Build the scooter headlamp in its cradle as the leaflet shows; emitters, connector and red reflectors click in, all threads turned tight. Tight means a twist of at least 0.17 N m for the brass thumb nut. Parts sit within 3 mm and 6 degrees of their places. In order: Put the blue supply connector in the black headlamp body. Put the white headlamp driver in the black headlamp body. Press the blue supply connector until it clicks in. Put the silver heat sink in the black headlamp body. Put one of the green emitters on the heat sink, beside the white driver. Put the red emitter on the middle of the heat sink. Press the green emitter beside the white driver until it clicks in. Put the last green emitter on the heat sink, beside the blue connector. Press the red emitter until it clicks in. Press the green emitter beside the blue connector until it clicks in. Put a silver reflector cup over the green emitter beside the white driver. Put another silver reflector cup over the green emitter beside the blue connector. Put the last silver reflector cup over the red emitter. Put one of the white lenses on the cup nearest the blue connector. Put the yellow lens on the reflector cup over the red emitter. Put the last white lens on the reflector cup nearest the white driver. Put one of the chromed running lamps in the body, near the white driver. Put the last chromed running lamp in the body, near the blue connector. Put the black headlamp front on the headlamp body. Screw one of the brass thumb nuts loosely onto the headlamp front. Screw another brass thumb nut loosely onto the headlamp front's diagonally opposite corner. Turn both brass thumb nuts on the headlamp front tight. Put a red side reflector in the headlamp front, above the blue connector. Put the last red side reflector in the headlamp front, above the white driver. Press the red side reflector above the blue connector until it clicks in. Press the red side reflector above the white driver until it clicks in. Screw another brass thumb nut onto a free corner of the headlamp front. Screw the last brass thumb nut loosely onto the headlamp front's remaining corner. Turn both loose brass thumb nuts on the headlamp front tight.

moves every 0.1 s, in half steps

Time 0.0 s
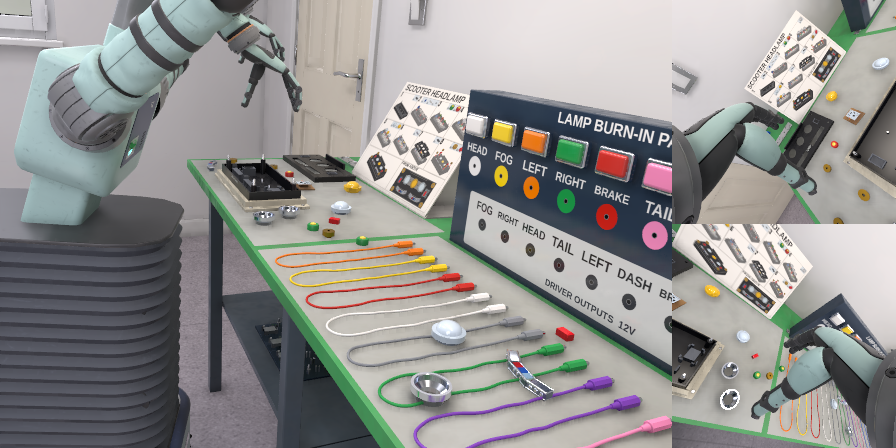C518 R472532540500600500599500511081t513490603i518589604m503590605e464480465 L454517639500600500401500489081t513510603i518411604m503410605e387521671

R499498497 L497496498
R497498498
R495502502503498504500
R489508508506498510500e507508499
R482516513508496518500e509510500
R473520519513494526500e512516500
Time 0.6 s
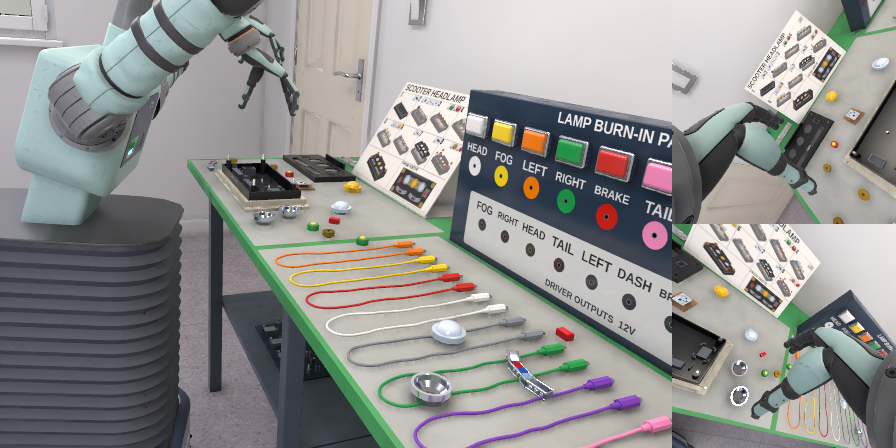C518 R470533542494600503599505512081t513490603i518589604m503590605e466481465 L454517639500600500401500489081t513510603i518411604m503410605e387521671

R464524528518496533500e516522500
R454524534522496542500e521528500
R445520538527498550500e522532498 L499496497
R434512544531502559500e523534497
R429500550537506569500e524540495
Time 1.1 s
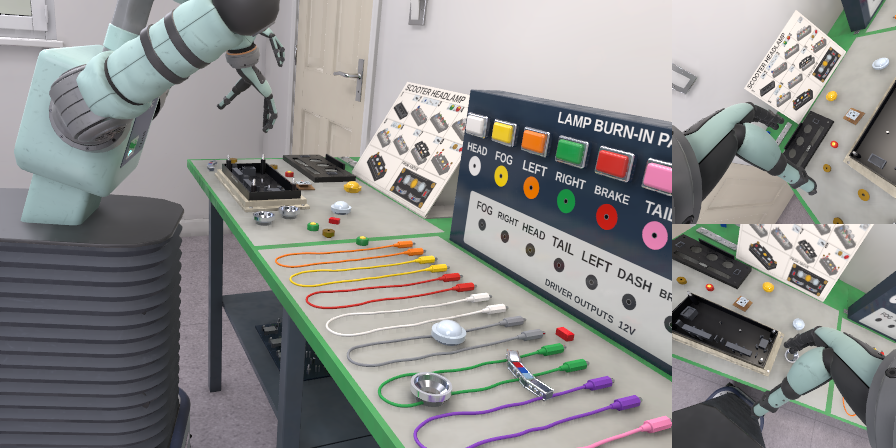C518 R457540552458588521590538520081t513490603i518589604m503590605e470488465 L454517639500600500401500489081t513510603i518411604m503410605e387521671

R429482557541514578500e526546494
R437462559543522588500e528554495
R451440562545530596500e527558492
R478422561544540605500e525560491
R513408558543548611500e524566490
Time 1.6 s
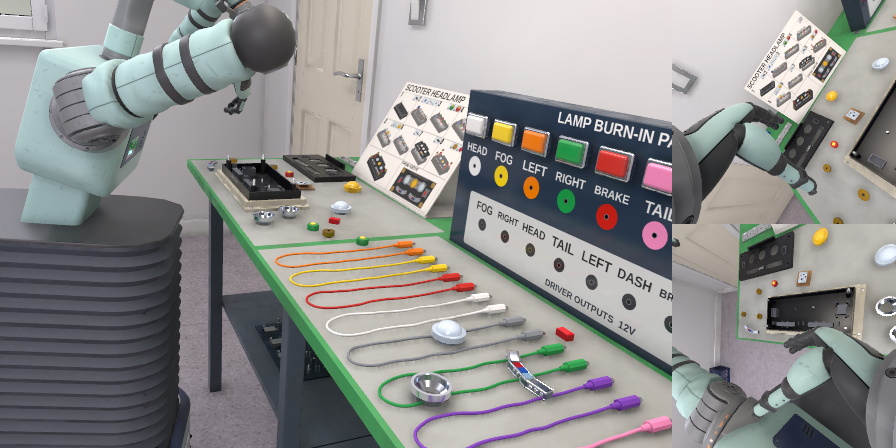C518 R441526572422509562537587533081t513490603i518589604m503590605e477501463 L454517639500600500401500489081t513510603i518411604m503410605e387521671

R556406552540558616500e522568489
R599418539535566622500e519572486
R639436522526570634500
R650454502517568649500
R633488492509558661500
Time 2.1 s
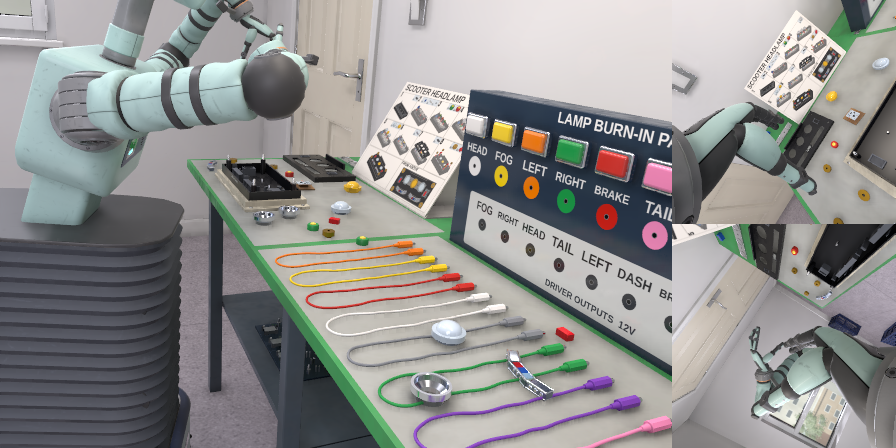C518 R472504581512439578461570560081t513490603i518589604m503590605e481516460 L454517639500600500401500489081t513510603i518411604m503410605e387521671

R604524494504548660500
R581554495504544653500e506514517
R563572489505544647500e506508515
R546580482507546639500e505504516
R532584476507552630500e505502516
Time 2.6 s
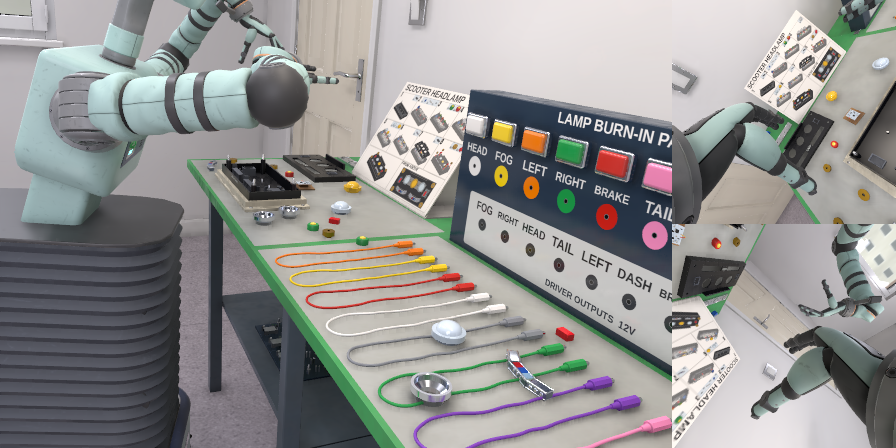C518 R497522578584518551451485586081t513490603i518589604m503590605e482519463 L454517639500600500401500489081t513510603i518411604m503410605e387521671

R516586472507554619500e504500518
R502582467507556607500e502500517
R493576464505558594500e502500517
R484568463502558583500
R479558463501556572500
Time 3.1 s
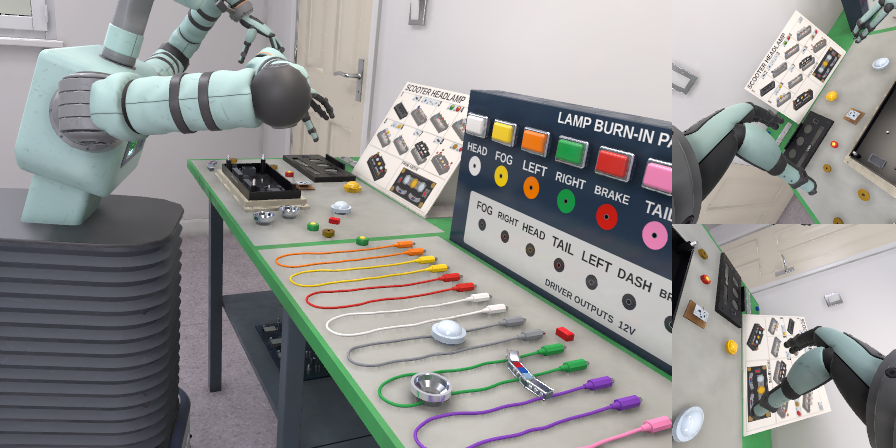C518 R496547568548586517530466589081t513490603i518589604m503590605e483519467 L454517639500600500401500489081t513510603i518411604m503410605e387521671

R478548465498554561500e502500513
R479540468497550551500e502502513
R480532470496544539500e502502513
R481524473496536532500e501502510
R483518477495530525500e501504510
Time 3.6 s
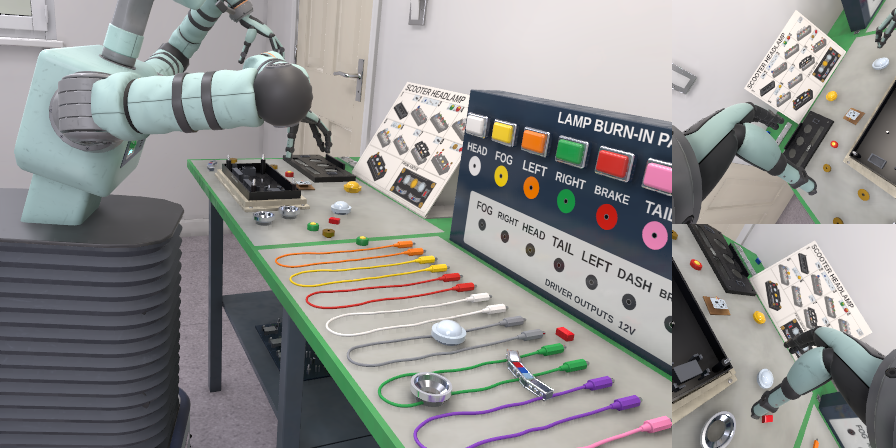C518 R490559560510599503575491565081t513490603i518589604m503590605e483519470 L454517639500600500401500489081t513510603i518411604m503410605e387521671

R487512482495524518500e502502505
R489508487498516512500e501502507
R492502493499508506500e501502503
R496498495499504502500e501502503
hold
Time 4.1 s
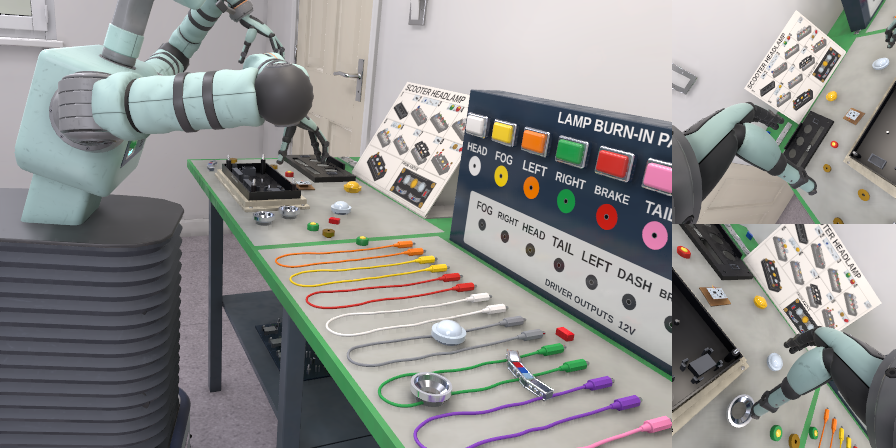C518 R487561557500600500584500554081t513490603i518589604m503590605e483519471 L454517639500600500401500489081t513510603i518411604m503410605e387521671

hold
hold
hold
hold
R497494496
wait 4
Ri499500500m500490501
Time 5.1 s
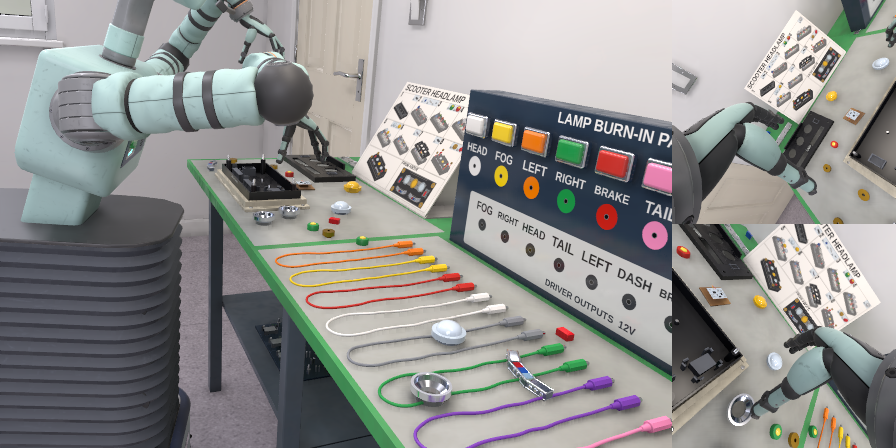C518 R487561557500600500584500554081t513490603i518589604m503590605e483518470 L454517639500600500401500489081t513510603i518411604m503410605e387521671

Ri497500500m500463490
Ri496500500m501450470
Ri496500500m502461461
Rm502481469
Rm501495485
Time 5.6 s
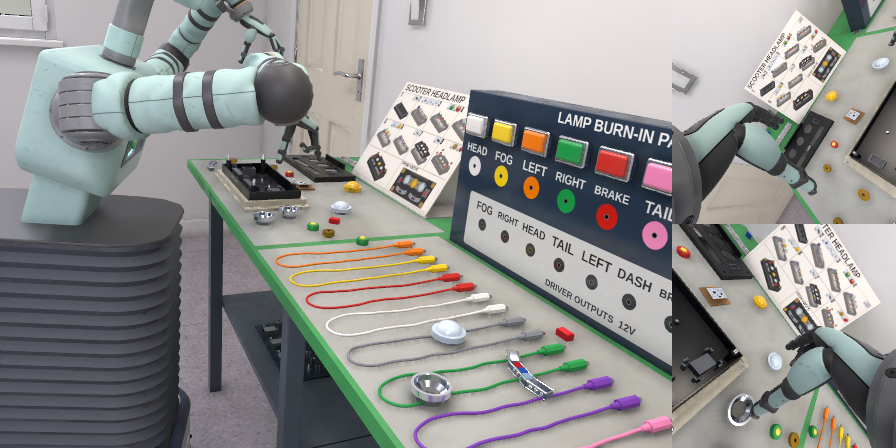C518 R487561557500600500584500554061t513490603i513588604m505538570e483518470 L454517639500600500401500489081t513510603i518411604m503410605e387521671

Rm500498494
Rm500499496
R497502498t500505501i500495501 L505506503500494500500t500495501i500505501m500505500
R497512498t500509500i500490496m500500498 L524526518500482500500t500490501i500510501m500511500
R498522499t500511496i500488492 L544546532500468500500t500489501i500512501m500512500
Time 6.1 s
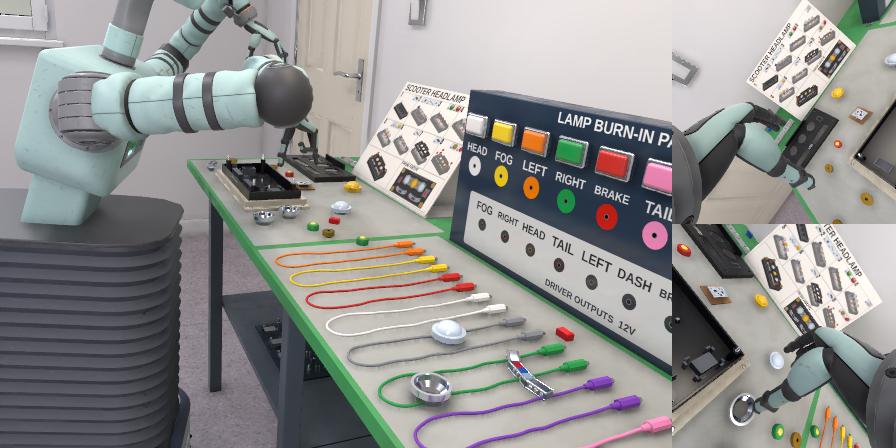C518 R487562557500600500584500554053t513494604i513582606m505536563e483519471 L456520641500600499401500483078t513506604i518416605m504415605e387522671

R499532497t500513489i500490489 L561564543501456498500t500487500i500512500m500512500
R499538497t500512487i500491488 L570576551501450498500t500488500i500511500m500512500
R499538497t500509491i500497494 L573578554501448498500t500489500i500511500m500512500
R497538496t500504495i500497496 L573578554503448499500t500487500i500511500m500512500
R497538498t500501499i500501500 L573578554503448499500t500497500i500501500m500501500
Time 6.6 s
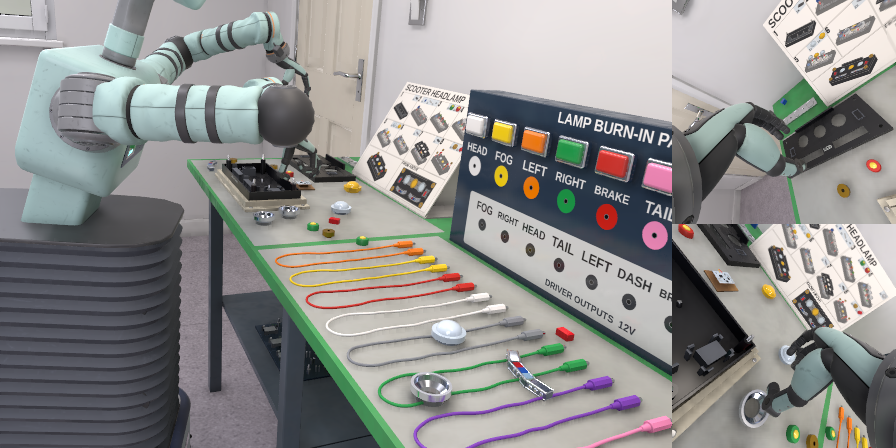C518 R487573557500600500584500554030t513510592i513569592m505537562e484527471 L476541654499600499419498442042t513489605i518434606m504433605e391517670

R498536499t500501500i500497499m500500499 L570580555502450497500t500492499i500504499m500501499
R498528499t500501499i500498499m501500500 L570580555502452497500t500499500i500504500m500504500
R497516498i500498499m500500501 L567576556502458497500t500497500m500505500
R497506496m500500501 L559570554502468497500t500498500m500504500
L551572556502478497500t500494499i500503499m500501499
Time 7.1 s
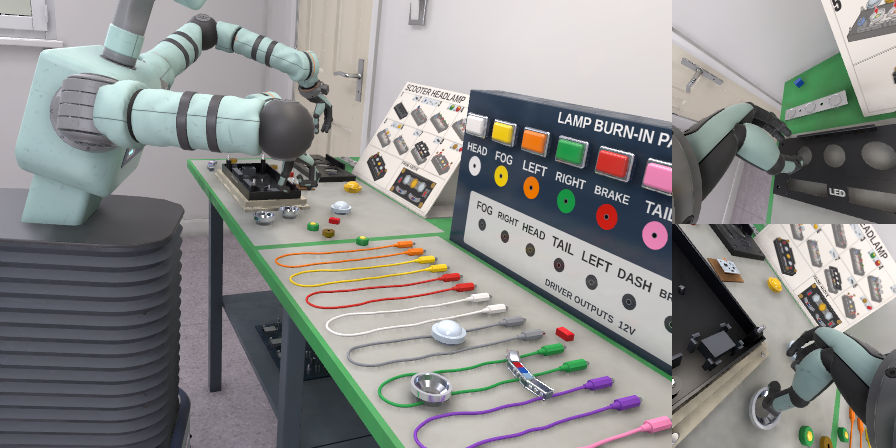C518 R487580557500600500584500554028t513511590i513567591m505537563e484532471 L496565671499600499450499413032t513483604i518439606m504438605e410501661

L546578560501488498500t500499500i500501500m500501500e581508470
L540574559501494498500t500496499i500503499m500502500e574522475
L532560545502496497500t500502501i500499501m500501501
L519536527502496497500i500499500
L507514508
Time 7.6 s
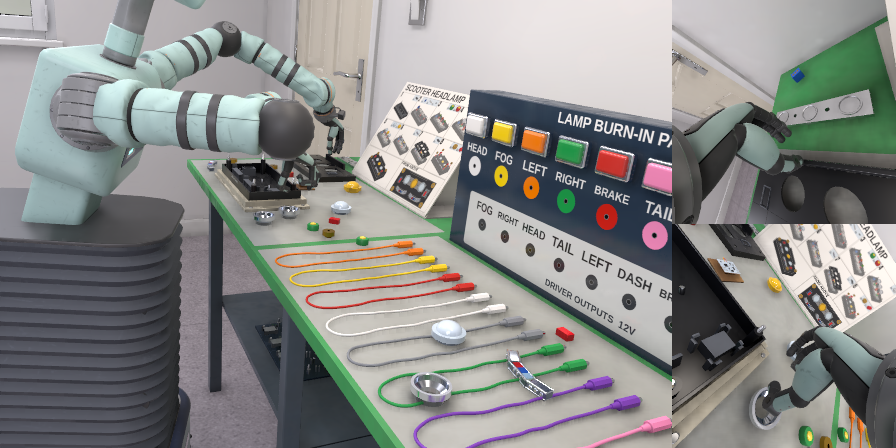C518 R487580557500600500584500554028t513511590i513567591m505537563e484532471 L505580683500600500456499410030t512483605i518440605m504440605e426505655

hold
L500504500
Lt501500500
hold
hold
R502498501 Lt501498500
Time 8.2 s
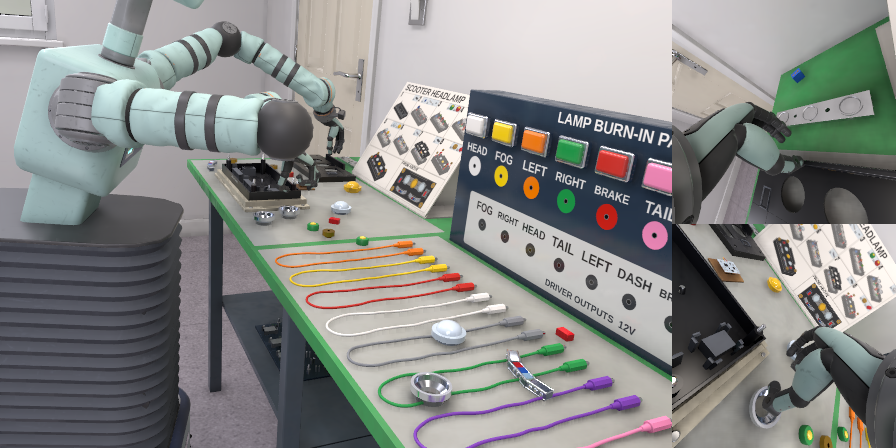C518 R487580557500600500584500554028t513511590i513567591m505537563e484532471 L505580683500600499456499410031t512483605i518440605m504440606e426505655

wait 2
Lt502498500
hold
R499496502 L500502500
R497484501e497492498 L498490499e506492494
R498464499501500498500e489472496 L498470499501500498500t502497500e504474489
R497448498e481454494 L497448498502500497500t501499500e503458483
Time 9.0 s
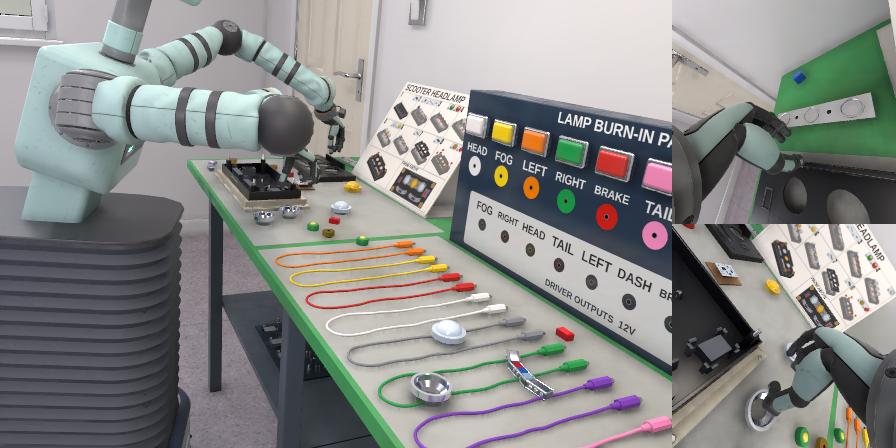C518 R488577557500600500584500554028t513511590i513567591m505537563e483529471 L506578683500600500455500410029t513481605i518440605m504440606e426502654

R493442496501500498500e478448495 L493436496t499500500e504452481
R493448496e480452495 L494442494t499501500e510456478
R499462497e481462496 L497460496e514466478
R503470499e481468496 L501470498e515474481
R503478499499500502500e480472498 L504480497499500502500e518480480
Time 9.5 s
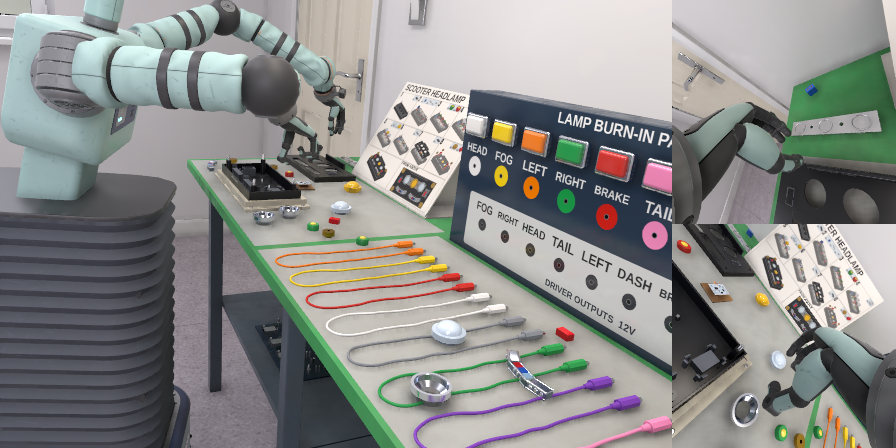C518 R487564557501600500584499554028t513511590i513567591m505537563e478515470 L505565683501600500456501410030t513482605i518440605m504440606e426490650

R499492497e488488498 L499494497
Re497502498
L498500499502500501500
L501494498
hold
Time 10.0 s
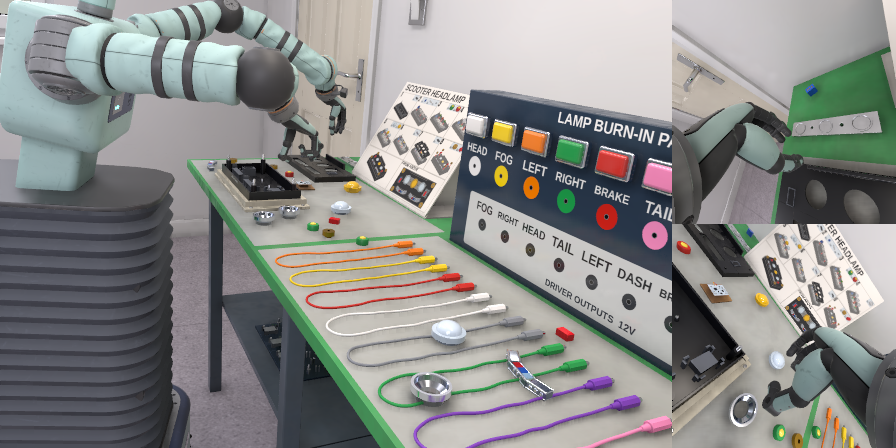C518 R487564557500600500584500554028t513511590i513567591m505537563e476514470 L506565683499600500456500410030t513482605i518440605m504440606e428489648

R497496498 B500501500
R497496498 B499507496
B497518489
B495532482
B493544476
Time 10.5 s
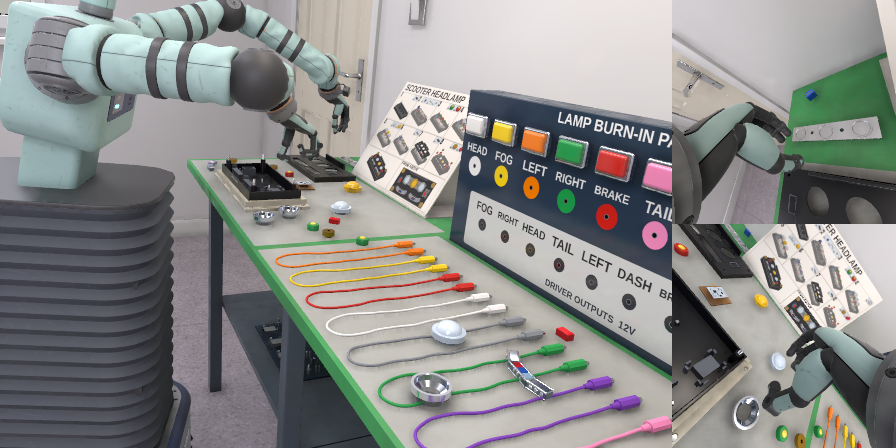C518 R486564559500600501586499552028t513511590i513567591m505537563e472514474 L508564685500600501453501412030t513482605i518440605m504440606e429489654

B492552472
B492558468
B492561466
B492561466
B492557469
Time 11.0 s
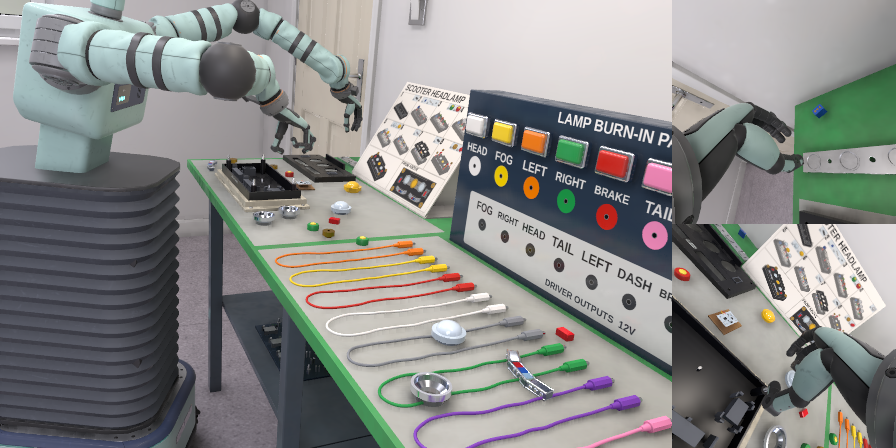C518 R482564578500600500591500541028t513511590i513567591m505537563e457514493 L518565700500600500443500418030t513482605i518440605m504440606e436489677

B493550472
B494541477
R498496492502500501500 B496530484
B498517491
hold
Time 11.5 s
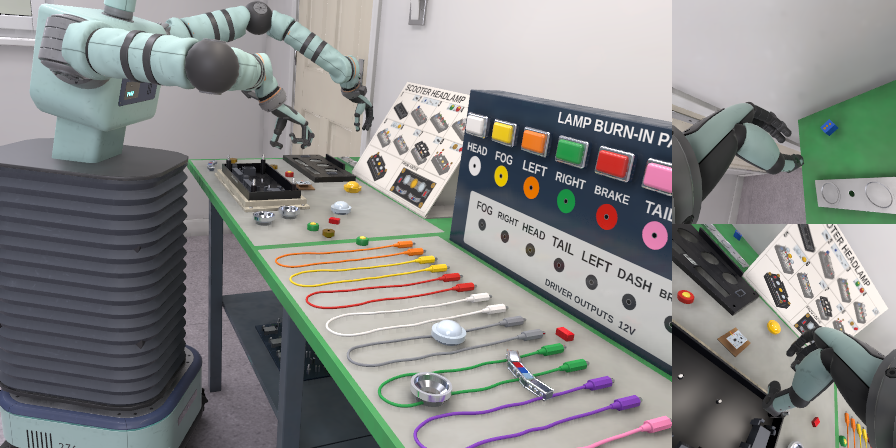C518 R480563589500600500594500534028t513511590i513567591m505537563e449514505 L526565708500600500437500423030t513482605i518440605m504440606e443489691

hold
hold
hold
hold
hold
